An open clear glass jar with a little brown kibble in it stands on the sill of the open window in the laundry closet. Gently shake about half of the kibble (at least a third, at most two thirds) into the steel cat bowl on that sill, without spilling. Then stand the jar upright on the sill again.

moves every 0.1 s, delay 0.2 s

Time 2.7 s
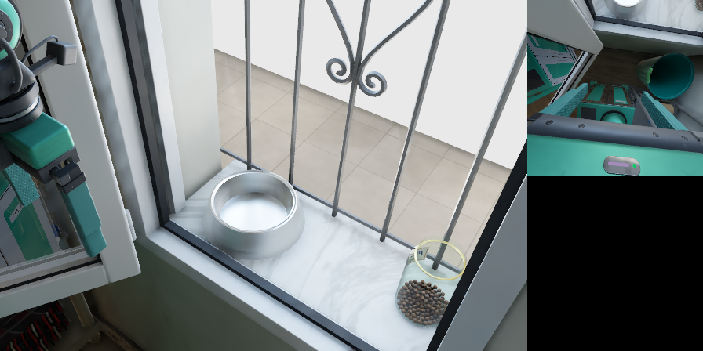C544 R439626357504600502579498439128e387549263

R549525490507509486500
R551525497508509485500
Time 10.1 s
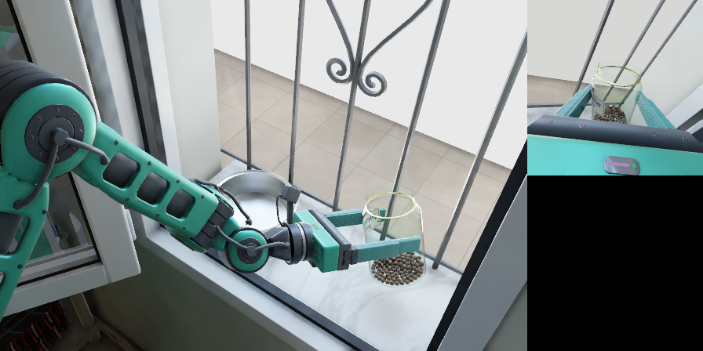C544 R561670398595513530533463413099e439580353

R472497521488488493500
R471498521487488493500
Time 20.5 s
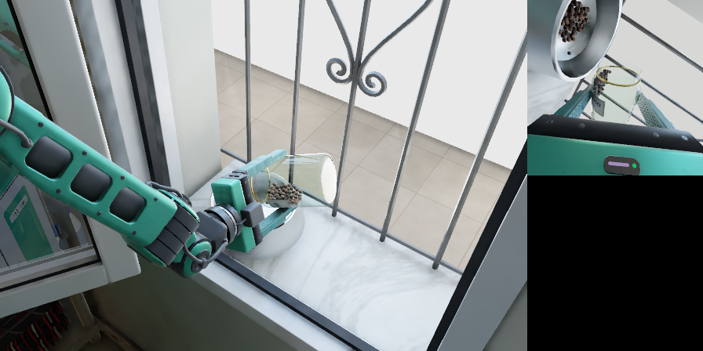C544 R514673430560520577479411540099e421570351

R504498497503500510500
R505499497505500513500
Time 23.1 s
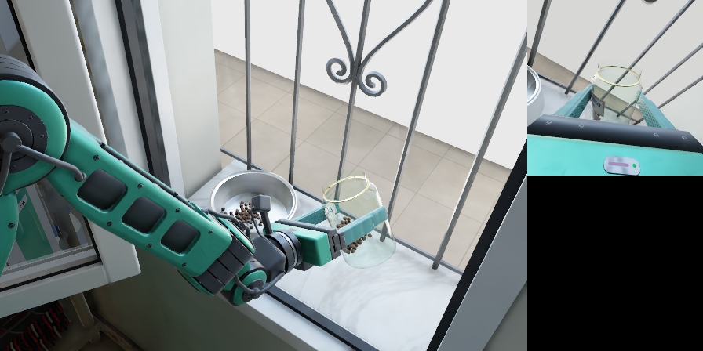C544 R548670406576518563562453438099e438570340

R525503476511509509500
R524505478512509509500
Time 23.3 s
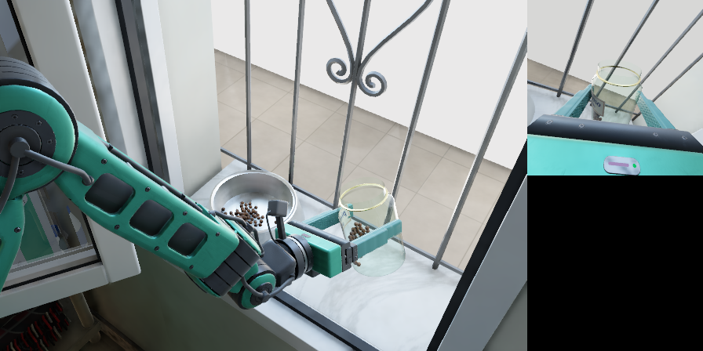C544 R554671401579519558561463430099e440571340

R523507478512510510500
R521510480512510510500
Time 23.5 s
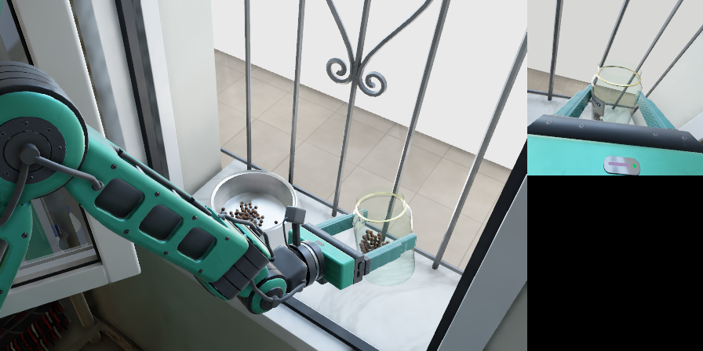C544 R558671398581520555559471425099e443571339

R518515483511509509500
R514520486508507506500
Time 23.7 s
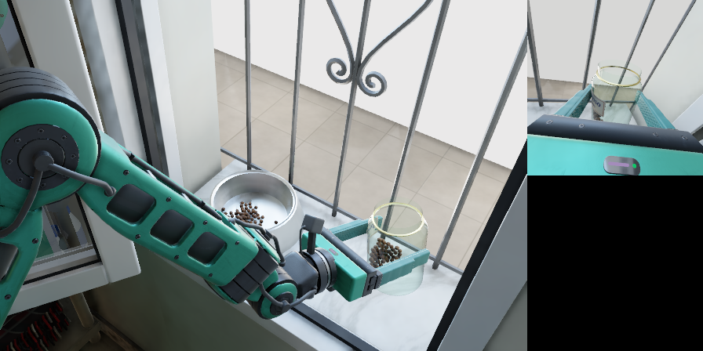C544 R564674393584522550554486417099e446573338

R509520490505504504500e519524518
R504519494503502502500
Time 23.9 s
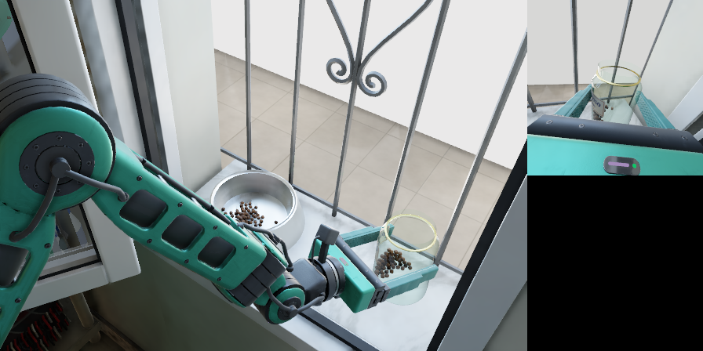C544 R569678389585524547549496413099e449575339

R501513497
R500508498
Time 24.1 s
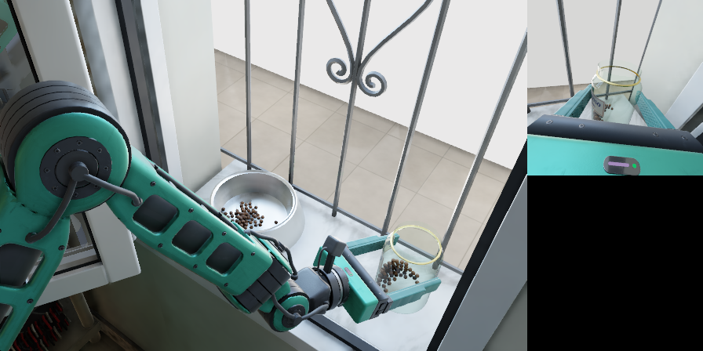C544 R570683388586525545547500412099e451578341

R500504499
hold
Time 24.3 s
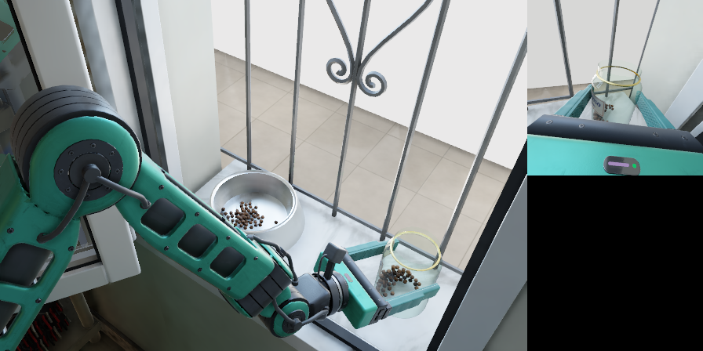C544 R570686387586525545546500411099e453580342

hold
hold
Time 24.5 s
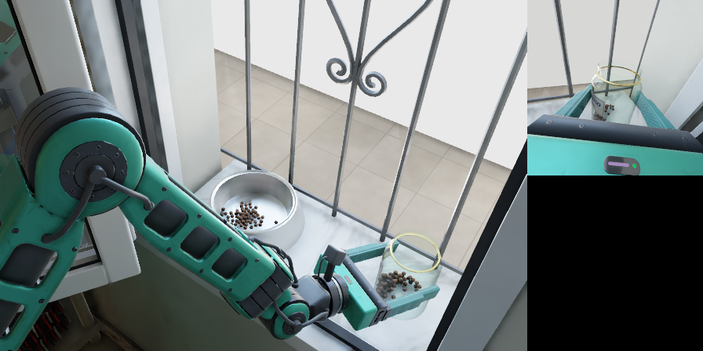C544 R571687388586524545547500411099e454581343

R499500499500500500529
hold
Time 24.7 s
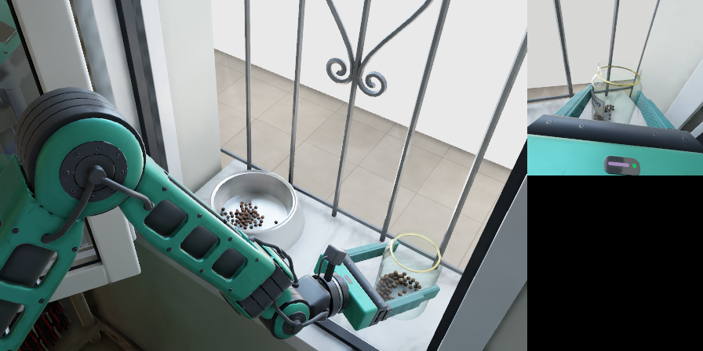C544 R571687388586524545547500411099e454581343

hold
hold
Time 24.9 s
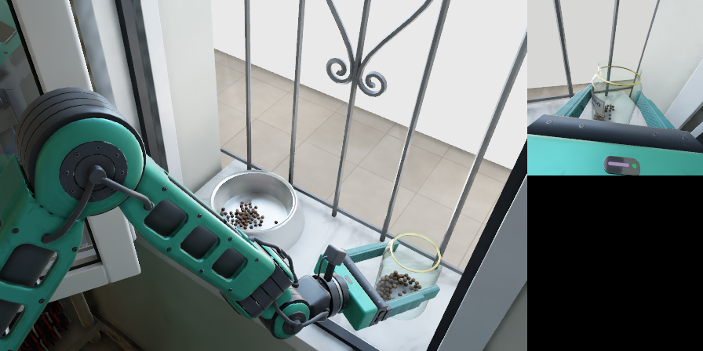C544 R571687388586524545546500411099e454581343

hold
hold
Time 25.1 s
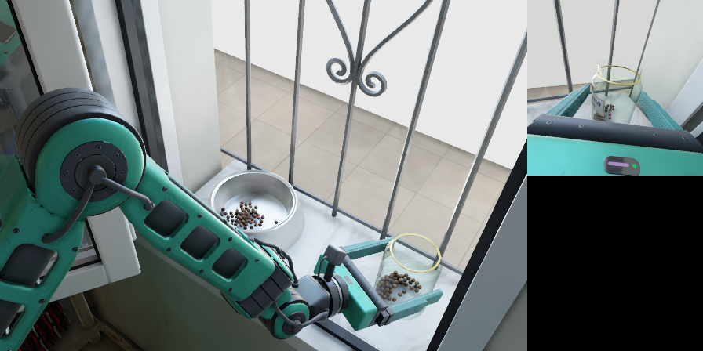C544 R571687388586525545546500411128e454581343

hold
R497497497
R493496495
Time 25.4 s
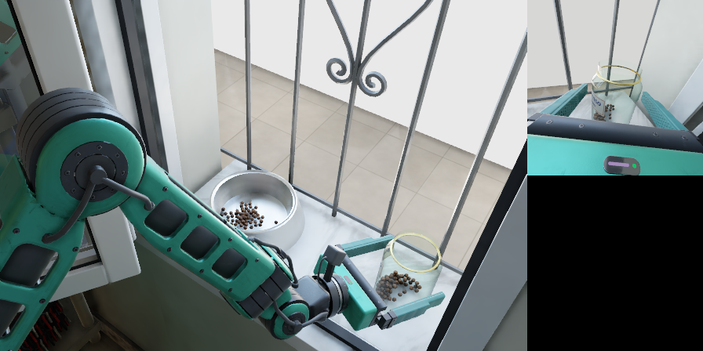C544 R571687388586524545546500411128e454581343

R487494492500500501500
R480492489
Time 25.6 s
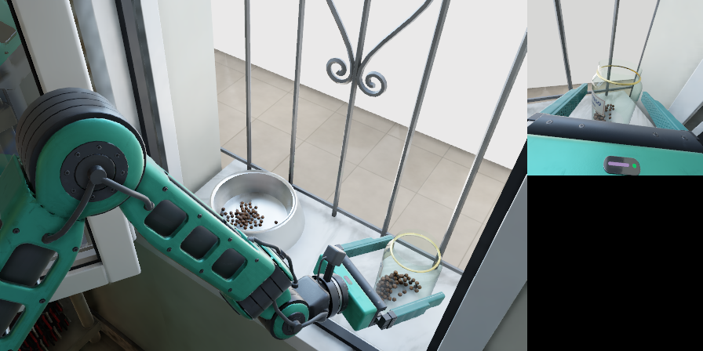C544 R570687387586524545546500411128e454581343

R473487485499500502500
R466484482498500502500
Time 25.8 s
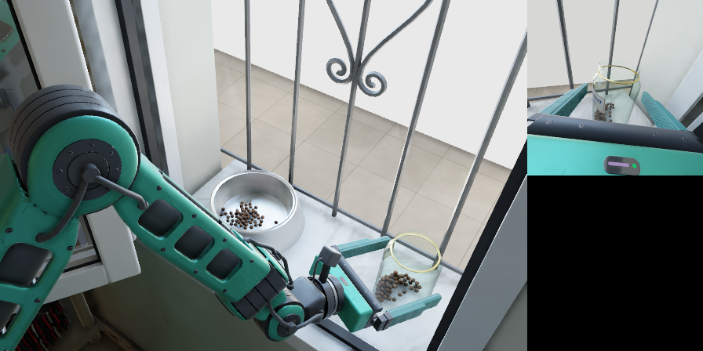C544 R568686386586525545546500411128e452579342

R463480481498500503500
R462479481498500504500
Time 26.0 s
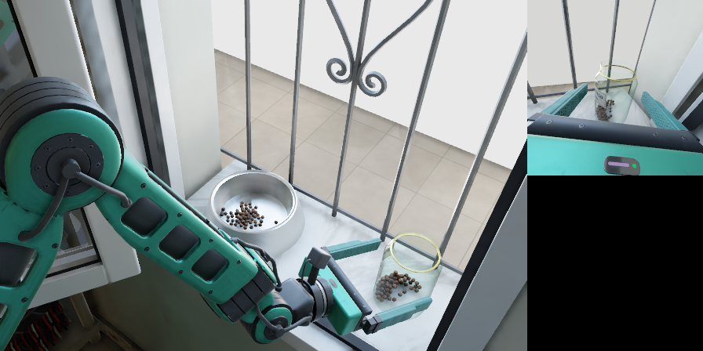C544 R562684383585526545546500411128e449575339

R468480482498500504500
R474483486499500504500
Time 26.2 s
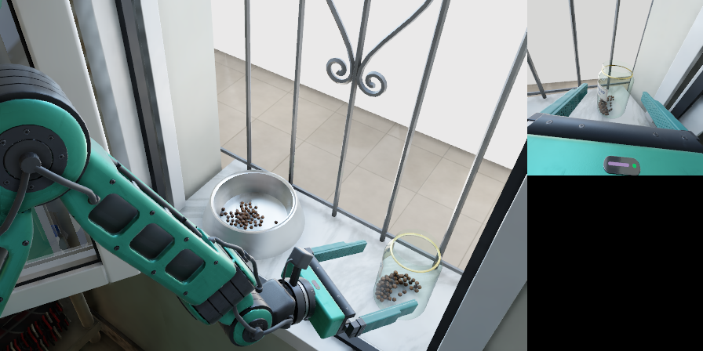C544 R556681380585528544546500411128e443569334

R483487490499500503500
R489490494
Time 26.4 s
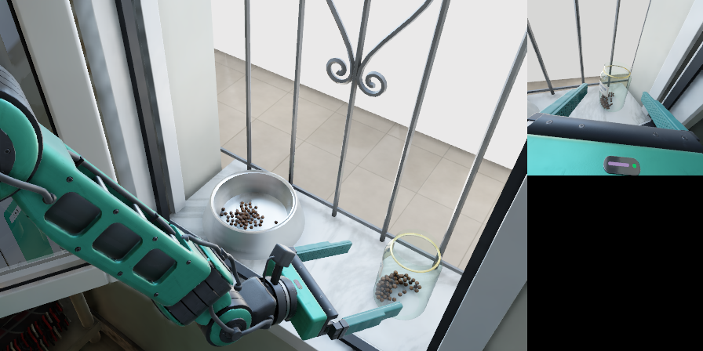C544 R547676375584532544546500411128e436563328

R494494496
hold
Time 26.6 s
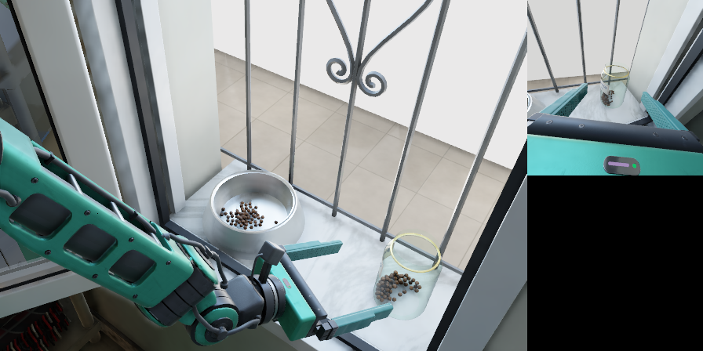C544 R543674373583534544546500411128e432559323

hold
hold
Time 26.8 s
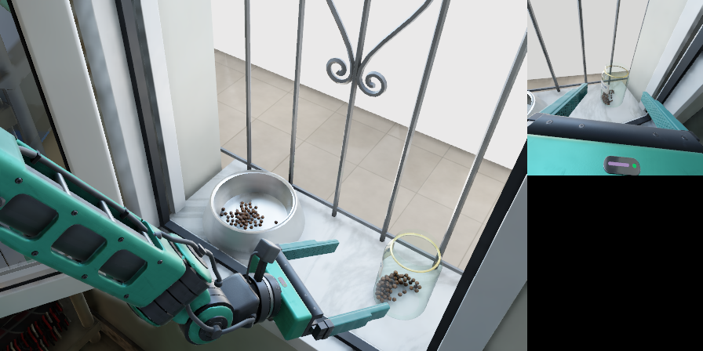C544 R541672372583534543546500411128e430558322

hold
hold
R500499499
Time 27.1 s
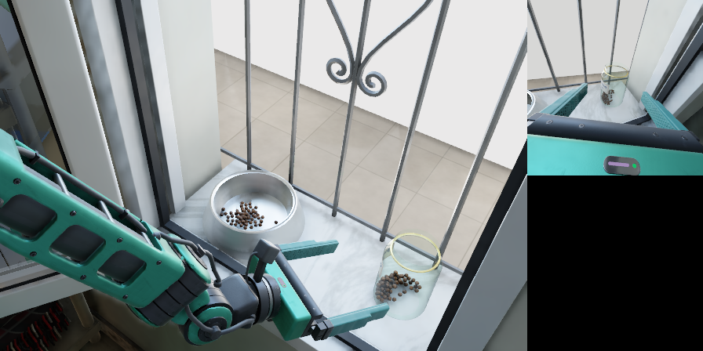C544 R541672372583535543546500411128e430558322

hold
hold
R500498498
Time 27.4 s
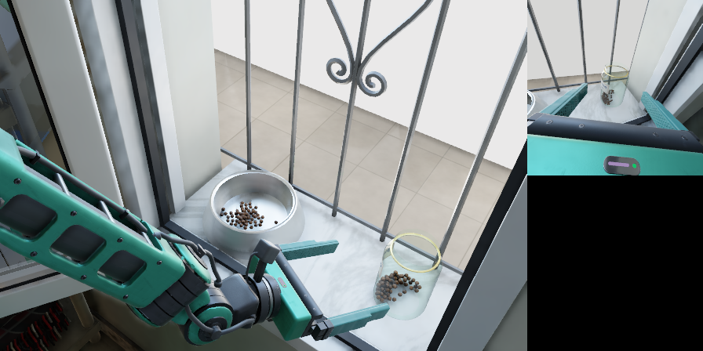C544 R541672372583535543546500411128e430558322

hold
hold
hold
